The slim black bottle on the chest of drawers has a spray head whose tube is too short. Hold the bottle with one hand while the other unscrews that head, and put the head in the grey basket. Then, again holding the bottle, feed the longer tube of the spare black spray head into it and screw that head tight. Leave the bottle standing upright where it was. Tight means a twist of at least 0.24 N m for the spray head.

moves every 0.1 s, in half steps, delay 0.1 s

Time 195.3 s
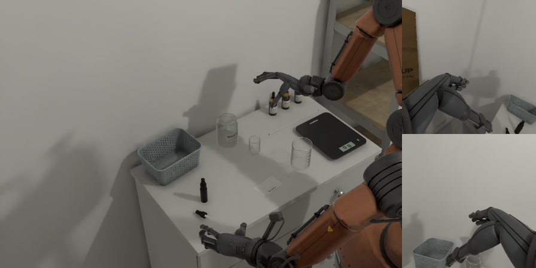C541 R539758591417552481456457579081t513490603i518589604m503590605r489590602e624680576 L505756456483544588599508515081t513510603i518411604m503411605r489410602e583679415

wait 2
Ri501500500r500491501
Rm501500500r500464495
Ri502500500m502500500r502446473
Rr502456456
Rr502480460
Rr501497478
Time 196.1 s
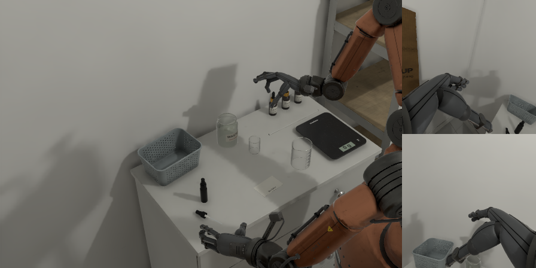C541 R539758591417552481456457579081t513490603i520589604m505590605r491537578e624680576 L505756456483544588599508515081t513510603i518411604m503411605r489410602e583679415

hold
Rr500500497 Li500501500m500501500r500501500
Rr500500499 Li500502500m500514500r500510501
Li500513503m500519501r500519503
Li501519503m499514502r498519502
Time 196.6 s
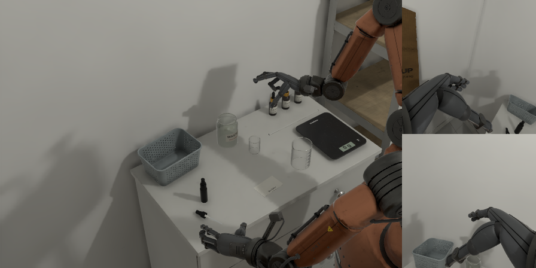C541 R539758591417552481456457579081t513489603i520589604m505590605r492534556e624680576 L505756456483544588599508515081t513510603i518413605m503418606r489416603e583679415

Li502519502m500518497r498519500
Li502519500m500518496r499518498
Li500519498m501517495r501518497
Li499518497m501516493r502517495
Li498518495m501515492r502516494
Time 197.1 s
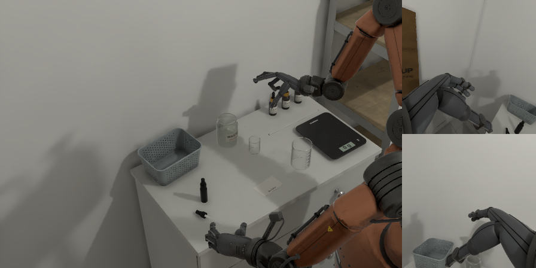C541 R539758591417552481456457579081t513489603i520589604m505590605r492534556e624680576 L505756456483544588599508515053t513511603i519444606m504445602r488446602e583679415

Li498517493m500514491r502515492
Li498514493m500513490r502514491
Li499510494m501512489r502513490
Li500506494m501510488r502510490
Rt500501500i500499500m500499500 Li500504495m500507490r501507492
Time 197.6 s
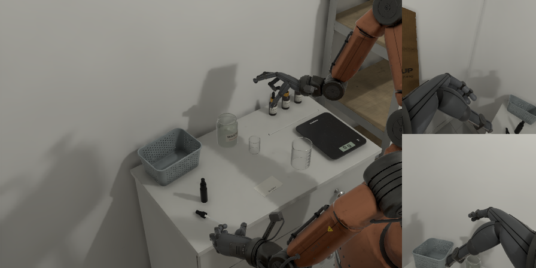C541 R539758591417552481456457579081t513489603i520589604m505590605r492534556e624680576 L505756456483544588599508515031t513511603i517466597m505467587r492469589e583679415

R490508493498500496500t500512501i500485501m500488500 L506506514503504500500i500503495r500503493
R473520482498498490500 L514516538508510497500i500503495r500502494
R455530472498498484500t500514501i500487500m500488500 L522528562513514495500i500503495r500501495
R444540463497498477500t500512500i500489500m500488500 L526536577515518495500i500503495r500500495
R438546458495496476500t500512500i500495500m500488500 L529540585518522495500i500502495r500500496
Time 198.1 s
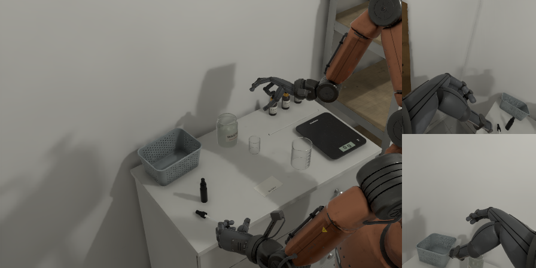C541 R532763586422559480451463579059t513503605i520573605m505576605r492534556e618682577 L509760466491538592600505507026t513511603i517471589m504472579r492474578e576683416

R435548455495496476500t500506500i500495500m500495500 L532540588518522495500i500501495
R434548457496496475500t500504500i500497500m500495500 L532540591518522495500i500501495
R434548457495496473500t501511499i500493500m500495499r500500499 L532540591518524495500i500501496
R435548458495498473500t500501500i500499500m500499500r500500499 L532540588520522494500
R435548458496498475500t501516497i499491499m500491498 L532540588520522494500
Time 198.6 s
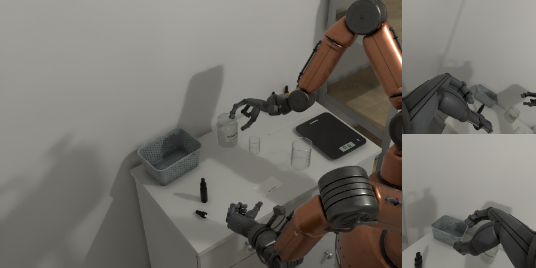C541 R515777574439575473441480578036t513516604i520564605m505565605r492534555e600688575 L519771491514521597599501486025t513511603i517474581m504472579r492474575e558697422

R435546458496496475500t499496500i500502500m500501500r500500501 L532540588518522495500
R437546459495496476500r500500501 L532538588517522494500e448566547
R444542463495498479500 L529534580515520495500
R451536467498498482500 L526532571514518497500
R465524476498500487500 L518522548510512498500
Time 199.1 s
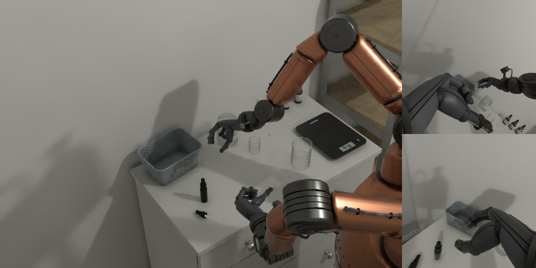C541 R498791563458585468436497577039t512514604i520565605m505565605r492534556e582695564 L528781514533503594594500467025t513511603i517474581m504472579r492474575e545715433

R486508489500500494500 L509508520504504498500
hold
hold
hold
hold
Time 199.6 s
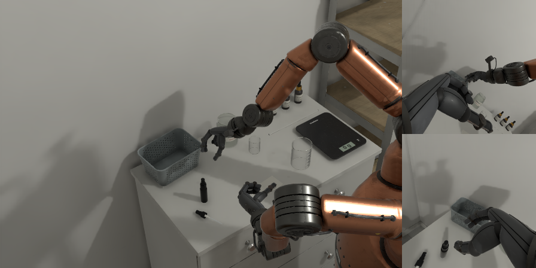C541 R495793560462587468436500577040t512513604i520565605m505566605r492534556e580696561 L530783519537500593593500463025t513511603i517474581m504472579r492474575e544718435

hold
L500500497
hold
hold
R500500500
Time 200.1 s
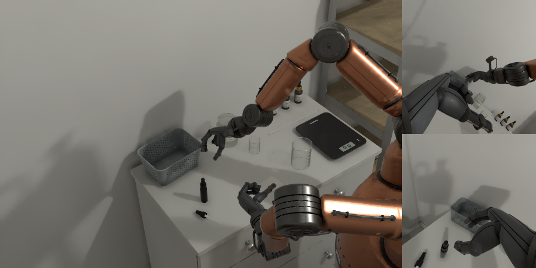C541 R495793560462587468436500577040t512513604i520565605m505566605r492534556e580696561 L529783518537500593593500463025t513511603i517474581m504472579r492474575e544718434

R500506500e500506500 L500504500e500502503
R500518500e501520501 L500518500e500516503
R501534501e501534501 L501534501e500534500
R501546501e499544501 L501544501e499546501
R500550500e496548504 L500550500e497550500
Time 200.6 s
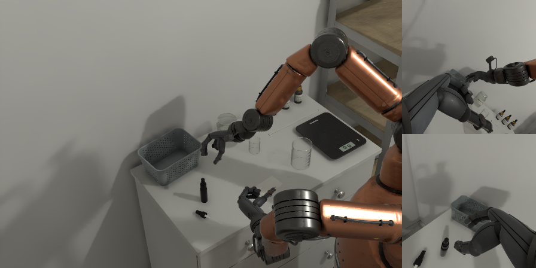C541 R495800560462587468436500577040t512513604i520565605m505566605r492534556e580703562 L530790519537500593593500463025t513511603i517474581m504472579r492474575e543725435

R500544500e497544503 L500546500e497546500
R501538499e500540500 L500538500e500538500
R501530499e504534496 L500528500e504530498
R501516499e505522494 L501514499e506516497
hold
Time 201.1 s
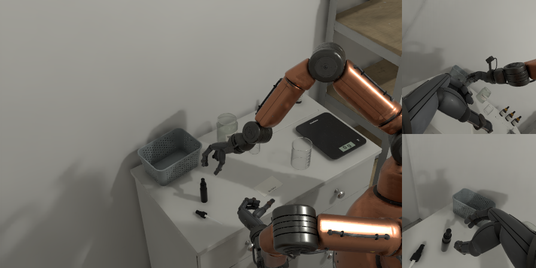C541 R495810560462587468436500577040t512513604i520565605m505566605r492534556e580713561 L529799518537500593593500463025t513511603i517474581m504472579r492474575e544734435

hold
hold
L500502500
Rt501502500i500498500m500498500
R493514493t501506500i500497500r500500499
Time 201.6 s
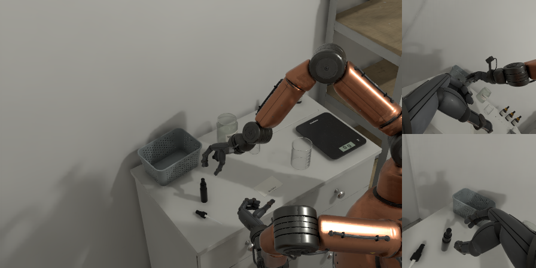C541 R495809560462587468436500577039t512513604i520565605m505565605r492534556e580713561 L529799518537500593593500463025t513511603i517474581m504472579r492474575e544734435

R481534485t500501500i500499500m500499500r500500499
R475544480t501509499i500495499m500496499
R477542481t500499500i500499500m500499500r500500501
R483534484i500501500r500500501
R487526488
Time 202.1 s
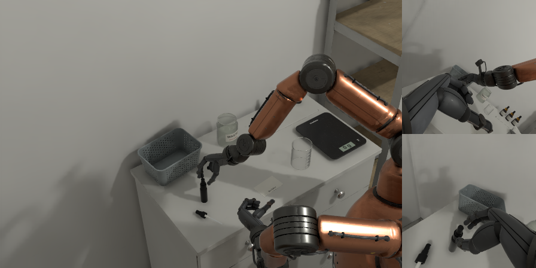C541 R490819556462587468436500577031t513519604i520562605m505562605r492534555e574720560 L529799518537500593593500463025t513511603i517474581m504472579r492474575e544734435

R491516492i500501500
hold
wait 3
R500500500t500502500i500498500m500498500
Rt500505500i500495500m500496500
hold
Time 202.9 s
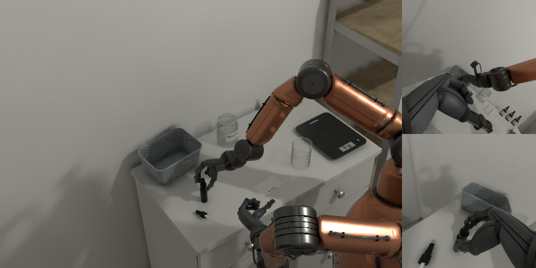C541 R488822555462587468436500577033t513517604i520562605m505562605r492534556e571724559 L529799518537500593593500463025t513511603i517474581m504472579r492474575e544734435

Rt500504500i500495500m500496500
Rt500503500i500495500m500496500
Rt500503500i500495500m500496500
Rt500503500i500495500m500496500
Rt500504500i500495500m500496500
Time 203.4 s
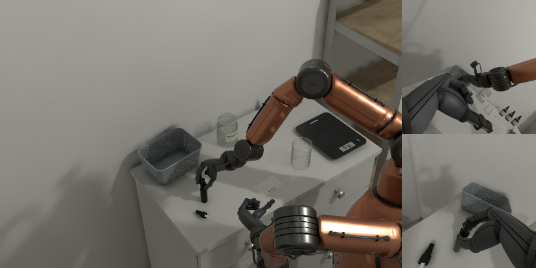C541 R488822555462587468436500577020t513522604i520554605m505556605r492534556e571724559 L529799518537500593593500463025t513511603i517474581m504472579r492474575e544734435

Rt500504500i500495500m500496500
Rt500504500i500495500m500496500
Rt500502500i500499500m501500500
Rt500509497i499496498m500497498r500500498
Rt501516495i499493497m500494497
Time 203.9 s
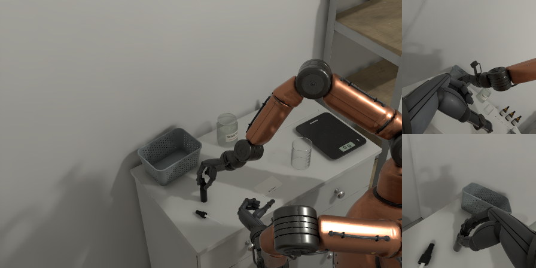C541 R488822555462587468436500577015t513524605i520551606m506553605r492534556e571724559 L529799518537500593593500463025t513511603i517474581m504472579r492474575e544734435

Rt502518493i498491496m499492496r500500497
Rt502517494
Rt502517494i498491497m499491497r500500498
Rr500500498
Rr500500498
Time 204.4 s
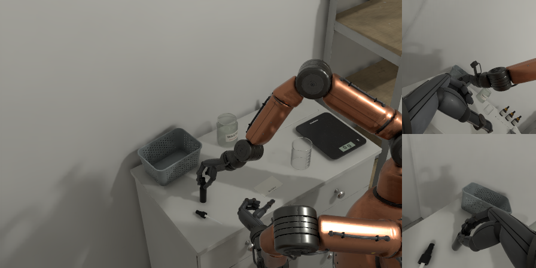C541 R488822555462587468436500577012t513526604i519550605m505552605r492534552e571724559 L529799518537500593593500463025t513511603i517474581m504472579r492474575e544734435

hold
Rr500500498
R501484499
R501464499
R500440500r500501498
R501422501
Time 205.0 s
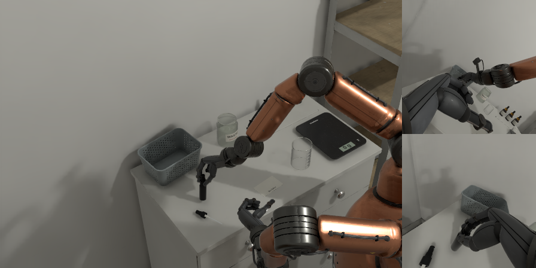C541 R488815555462587468436500577012t513526604i519550605m505552605r492534549e574718556 L529799518537500593593500463025t513511603i517474581m504472579r492474575e544734435

R500410500
R500404500
R503406500t501517494r500501499 L496500513
R504414498 L488500530
R511418491 L484500543
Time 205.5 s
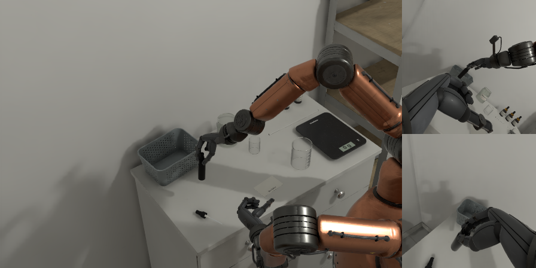C541 R489790554462587467435500576012t513526604i519550605m505552605r492536547e583703542 L528799522537500593593500463025t513511603i517474581m504472579r492474575e543735437

R529420478 L482500549
R548430463 L482498551
R562454454501498501500 L480498553
R568476451500496500500 L479500554
R564488456 L480500556
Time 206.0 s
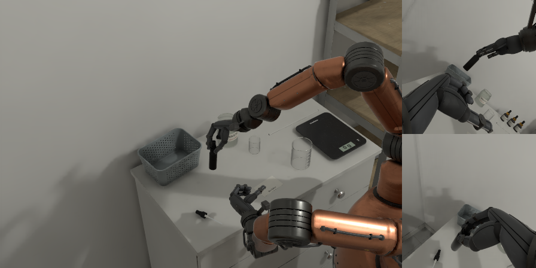C541 R502775544462586467434500575012t513526604i519550605m505552605r492536547e598691527 L523800536537500593593500463025t513511603i517474581m504472579r492474575e542739445

R554492460500496500500 L482500551
R544494465 L483500544
R535496475e528488502 L486500541
R517498488e513494501 L487498532
L492500520
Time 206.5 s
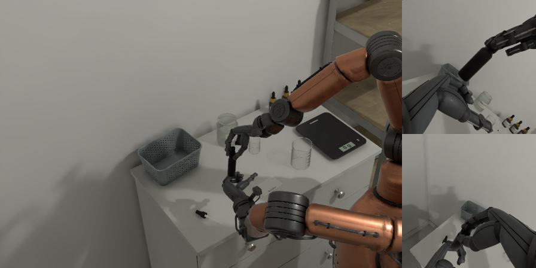C541 R513773536462586466433500574012t513526604i519550605m505552605r492536547e607686528 L519800547537500593593500463025t513511603i517474581m504472579r492474575e541742452

L496500510
hold
R501500499 L501498499
hold
hold
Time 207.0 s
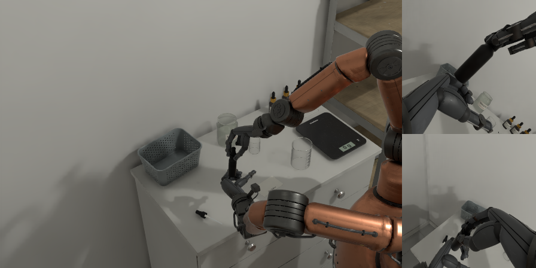C541 R513773536463586466433500574012t513526604i519550605m505552605r492536547e608686528 L518800549537500593593500463025t513511603i517474581m504472579r492474575e541742454

R493516496510500493500
R486528492518500487500
R486532489514500491500
R496540496506500497500
R502542507
